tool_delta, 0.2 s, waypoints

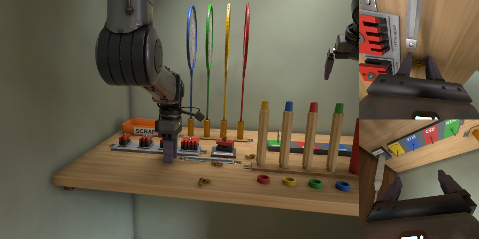R 499 50 832, 18 82 54, -94 -2 34, 94. L -27 305 813, -1 100 0, -23 0 -97, 37. Base. Camera 318, 0 22 97, 100 -1 0

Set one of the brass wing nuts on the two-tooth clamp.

R500500500 L500499486501500499463 B500500500
